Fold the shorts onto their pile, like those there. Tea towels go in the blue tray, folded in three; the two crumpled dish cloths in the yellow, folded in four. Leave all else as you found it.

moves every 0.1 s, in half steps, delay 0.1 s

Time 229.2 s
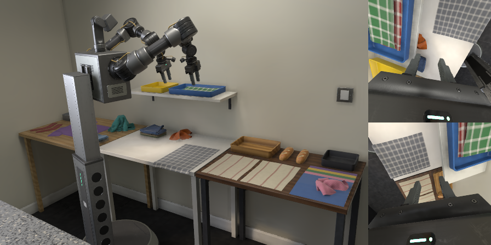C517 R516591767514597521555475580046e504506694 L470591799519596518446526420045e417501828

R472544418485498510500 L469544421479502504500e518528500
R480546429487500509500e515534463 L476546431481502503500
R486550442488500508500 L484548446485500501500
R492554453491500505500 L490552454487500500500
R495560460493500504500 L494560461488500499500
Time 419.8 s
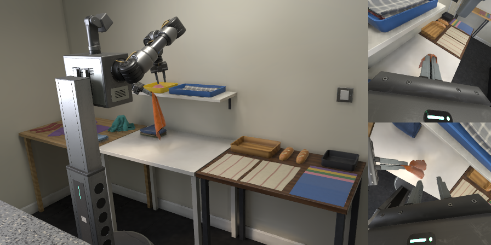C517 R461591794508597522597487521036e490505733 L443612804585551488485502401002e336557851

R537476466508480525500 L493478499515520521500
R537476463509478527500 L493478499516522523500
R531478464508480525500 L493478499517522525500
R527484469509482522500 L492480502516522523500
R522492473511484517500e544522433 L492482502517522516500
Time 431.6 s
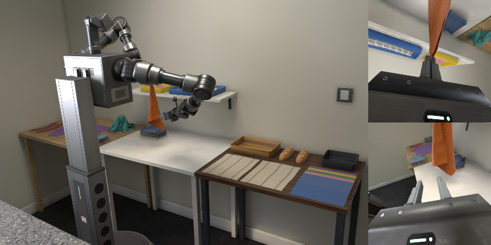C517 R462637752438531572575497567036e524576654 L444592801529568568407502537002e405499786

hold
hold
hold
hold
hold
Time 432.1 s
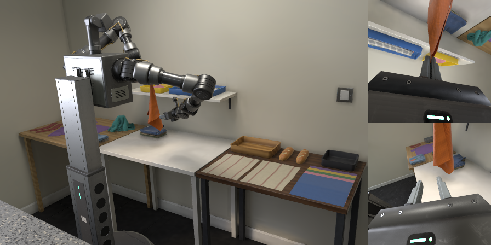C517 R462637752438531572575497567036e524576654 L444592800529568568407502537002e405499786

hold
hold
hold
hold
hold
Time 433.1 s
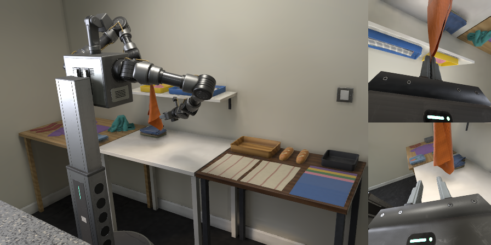C517 R462637752438531572575497567036e524576654 L444592800529568568407502537002e405499786

hold
hold
hold
hold
hold
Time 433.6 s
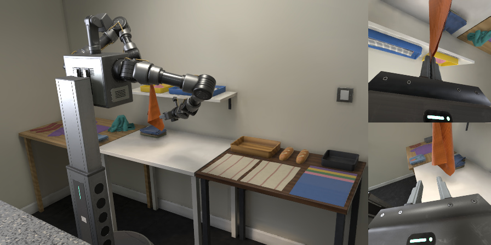C517 R462637752438531572575497567036e524576654 L444592800529568568407502537002e405499786

hold
hold
hold
hold
hold
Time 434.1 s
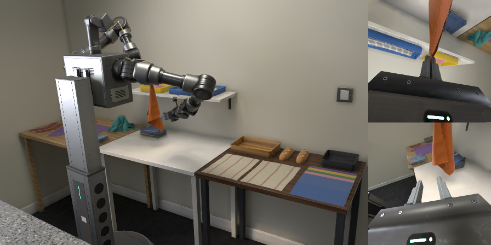C517 R462637752438531572575497567036e524576654 L444592800529568568407502537002e405499786

hold
hold
hold
hold
hold
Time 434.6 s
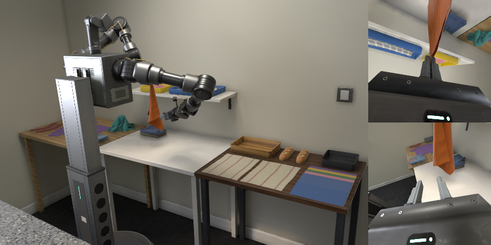C517 R462637752438531572575497567036e524576654 L444592800529568568407502537002e405499786

hold
hold
hold
hold
hold
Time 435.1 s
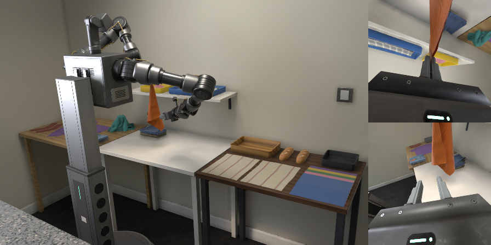C517 R462637752438531572575497567036e524576654 L444592800529568568407502537002e405499786

hold
hold
hold
hold
hold
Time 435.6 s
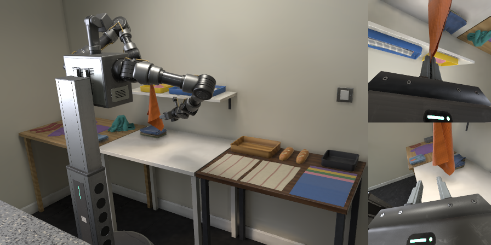C517 R462637752438531572575497567036e524576654 L444592800529568568407502537002e405499786

hold
hold
R497500504 L498500501501504502500
R494500505 L498500501500508500500
R493502508501500502500 L496500502500512500500
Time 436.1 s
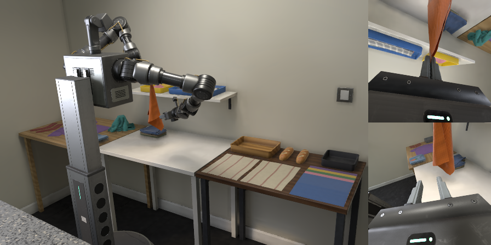C517 R462637752438531572575497567036e524576654 L444592800529568568408502538002e405499786

R491502509 L496500500502514499500e491488505
R490502512504500503500 L496500500502516499500e489484496
R488502511 L497498499502518499500e487480496
R486504512504500503500 L497498499500520500500e482476496
R487504513 L496498500500520500500e481476494
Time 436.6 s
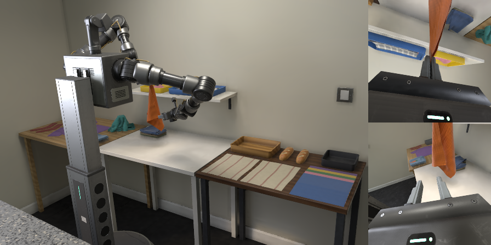C517 R460637754437529572575497567036e524578657 L443592801538567564413502550002e403497787

R486504516502500504500 L495498503502522499500
R486504516502500504500 L494498501501524497500
R484504517503500505500 L495500503501526497500
R482504518504500503500 L494500501499526498500
R482504518504500503500 L494500501500528500500
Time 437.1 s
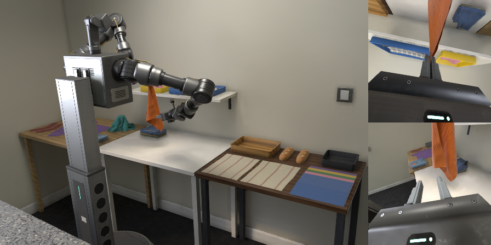C517 R456639758436525573575498567036e523582661 L442592801551566555425502566002e398493790

R482504518504500503500 L493498499502528499500e472500548
R482504518503500505500 L493498499502530499500
R482504518504500504500 L493498499501530497500
R480506519504500504500 L493498499501530497500
R479506520 L491500500501530497500
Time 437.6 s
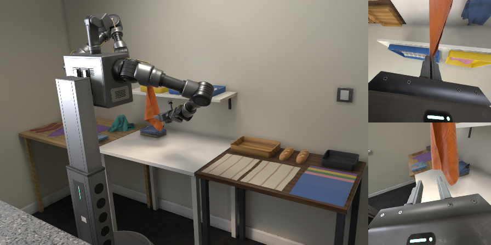C517 R452640762435521573575498567036e522586666 L440592800563565542443502582002e391495803

R481506521502500504500 L491500500502530499500
R483504520504500504500 L491500500502530499500
R482504518504500504500 L492500497502530499500
R480504517504500504500 L492498497499530498500e413558589
R482504518 L492498497499528498500
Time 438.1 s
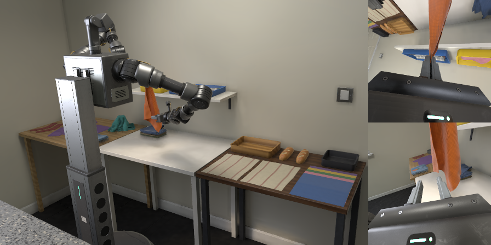C517 R447641767435516574575498567036e520592671 L438592800572564526465501594002e376504825

R482504518502500504500 L490498498501528497500
R484504517503500505500 L490500498501528497500
R484504517 L492498497502528499500
R486504516504500503500 L492498497502526499500
R485504514504500503500 L492498497502526499500
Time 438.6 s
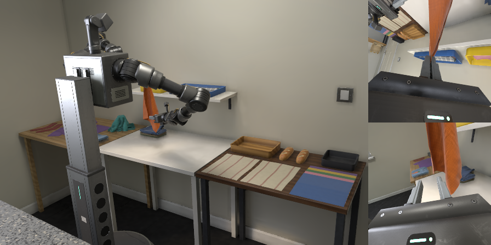C517 R443642772434513574575499567036e518596676 L436591800577563509488501599002e355520842

R486504512504500503500 L492498497501524497500
R487504513502500504500e494512519 L494498496501522497500
R488502513502500504500e494510519 L494500496500520500500
R490504512 L495500498500518500500e462534510
R491502509503500501500 L495500498500516500500
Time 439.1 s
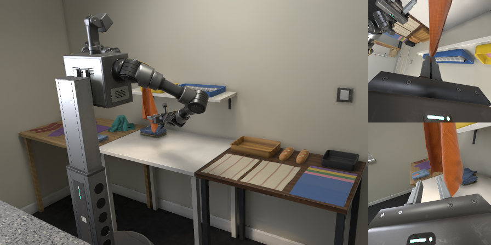C517 R440643775434509574574500567036e516600680 L435591800578562495506500600002e340532848

R493502508503500501500 L495498498501514497500
R494502505 L495498498501512497500
R496502504501500502500 L496498497500508500500
L497500499500504500500
R498500501
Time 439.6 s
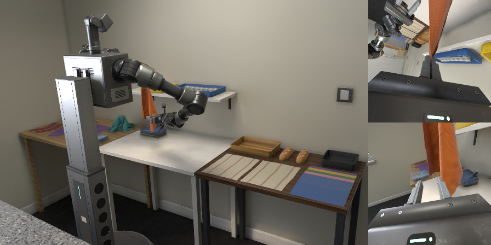C517 R438644777433507574574500567036e515602682 L433591799578562488516500599002e334537849

hold
hold
hold
hold
hold
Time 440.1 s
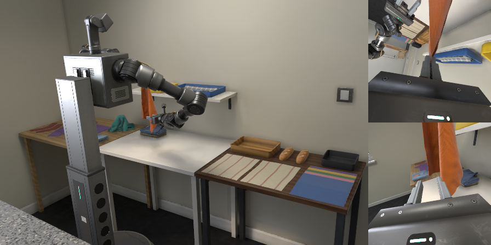C517 R438644777433507574574500567036e515602682 L433591799578562488516500599002e334538849

hold
hold
hold
hold
R495500507500500500490
R487502513
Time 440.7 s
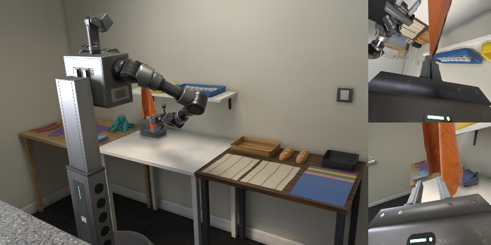C517 R438644777433507574574500567036e515602682 L433591799578562488516500599002e334538849

R478502522
R474504529
R470504533
R468504534500502500500
R466504535e480516539
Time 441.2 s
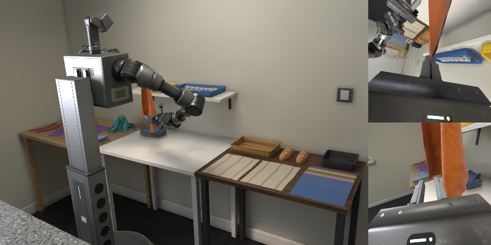C517 R432644783433507574574500567026e512605688 L433591799578562488516500599002e334538849

R468506534e481514541
R470506533
R472504530
R476502523
R481502516
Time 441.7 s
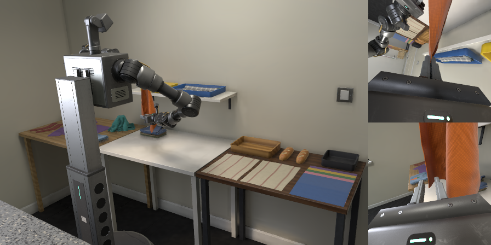C517 R425646792434507575575500566026e507609697 L433591799578562488516500599002e334538849

R491502509
hold
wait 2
R500498500500500500475
hold
hold
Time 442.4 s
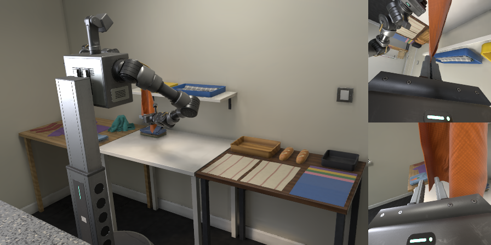C517 R423646793434507575575500566026e505610699 L433591799578562488516500599002e334538849

hold
hold
hold
hold
hold
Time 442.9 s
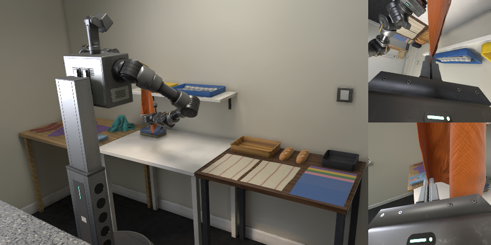C517 R423646793434507575575500566002e505610699 L433591799578562488516500599002e334538849

hold
hold
hold
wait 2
R507502496496500497500 L501502502500496504500
R515502495495500494500 L503504505500490509500
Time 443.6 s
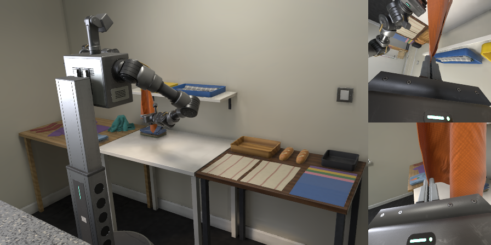C517 R423646793434507575575500566002e505610699 L433591799578562488516500599002e334538849

R524502495493500490500 L505506509500486513500
R530502494492498488500 L506508512499482516500
R535504494489498488500 L505510513499478521500
R538504492488498486500 L504512516498476523500
R540504491486498485500 L502510517498474523500
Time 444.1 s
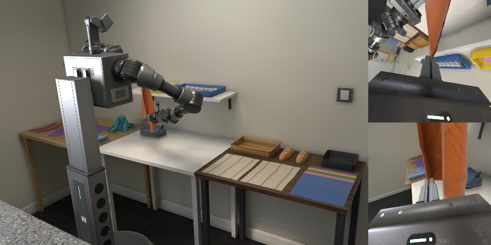C517 R430647792435518573574498567002e510604698 L434593802570571498501502600002e342529847

R539502489485498483500e528448502 L501512515498472523500
R538502490487498482500e526448503 L500510513499472525500
R535504489487498484500e523452502 L498512514499472525500
R532504488487498484500 L497512513499472525500
R530502489487500484500 L496512509498472523500
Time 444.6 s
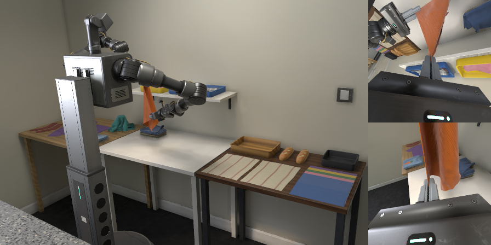C517 R439647789437535569573496568002e516593698 L434596806553584511478502597002e357517840

R523502488488500486500 L494510505496472518500
R519502488489498488500 L493510504495470512500
R516502487489498488500 L492512502495470507500
R517500489489498488500 L493512504495470507500
R516500487489498488500 L491512505493468508500
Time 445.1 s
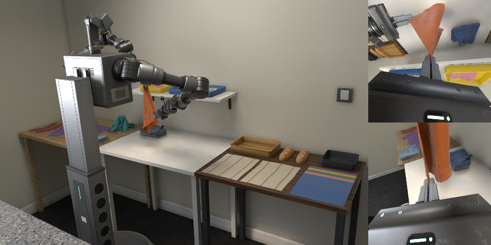C517 R445648786441549565572494569002e520584698 L433599807539590518454501589002e367512834

R517498489491498487500 L491512505494468510500
R517498489491498487500 L490514503494468510500
R514496488489500488500 L492514502493470508500e523494484
R515496490490500489500 L489514501493470508500
R512496489490498489500 L490514503495468507500
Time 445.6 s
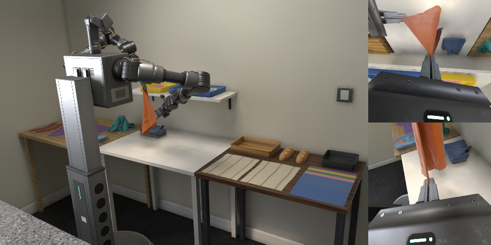C517 R449647784447560560571492570002e522577699 L431603808527594522432502574002e373511831

R511496490492498488500 L490514503493468508500
R512494492491498487500 L490516503493468508500
R512496492489498488500 L489516501493468508500e516496487
R512494492489498488500 L489516501493468508500e517486480
R511496490489500488500 L489514501494468505500e512490487
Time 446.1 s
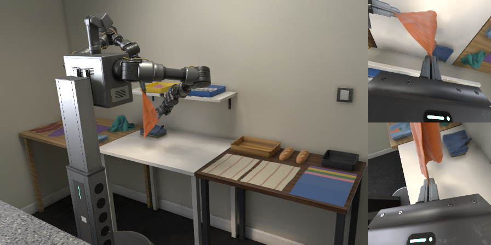C517 R452646781452569554569491572002e523570702 L429607808514597522415501553002e378512829

R511494490492500488500 L488514499493468504500e506504499
R508496489492498488500 L488516499492468502500e504514507
R508496489489498488500 L488518499491468500500e500516509
R508494489489498488500 L488518499491468500500
R507494487489498488500 L486518498492468502500
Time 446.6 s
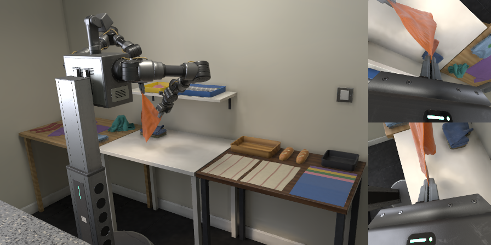C517 R454645779459578548567490573002e522563705 L426610808507598518404501528002e379512828

R506492486491498487500 L487518496492468502500
R506492486491500487500e492466524 L486518494492466502500
R504494487490500489500e491462527 L486518494491466500500
R505494488490498489500e491466527 L486518494493468499500
R504492489489498488500 L486518494493470499500
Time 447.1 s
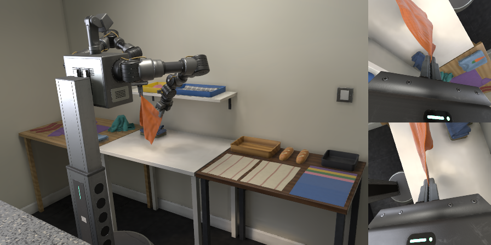C517 R456643776467585541566490575002e521555711 L423615807501599512400501500002e379517831

R503492487489498488500 L486520494492468502500
R503490487489500488500 L487518493492468502500
R503492487490500489500 L487518493492470502500
R503492487491498487500 L488520490494470496500
R503492487491498487500 L488522490494470492500
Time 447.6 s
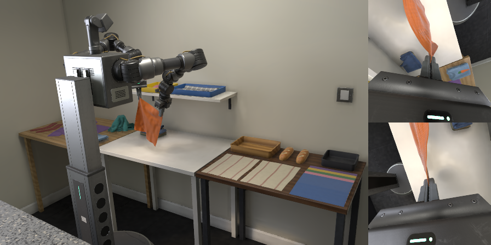C517 R457641773476591533564490576002e518548717 L420620806498600505403500474002e377522834

R501490488488498486500 L487522491495468489500
R498490487488498486500 L486524489495466489500
R498488487488498486500 L485524488495466489500
R500488487488498486500 L486526485495466489500
R502488486487498484500 L486526485495468491500
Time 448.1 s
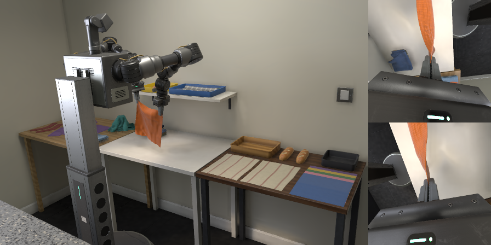C517 R457639770486596524562489578002e512541725 L416626803506600501415506448002e373529838

R501488484487498484500 L487526487495468491500
R500488487488500486500 L487524488495470491500
R499490489489500488500 L487522488495472491500
R499490489490498489500 L487520488495476491500
R501492488493498490500 L490518489496478493500
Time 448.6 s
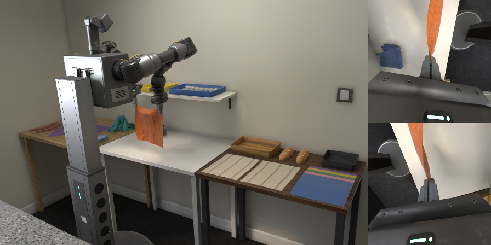C517 R457636766498599514560490579002e505533733 L413632800514599500431510428002e370536842

R502492490494500492500 L491514491497482495500
R501494493495500494500 L495510494498486496500
L496506497
hold
hold
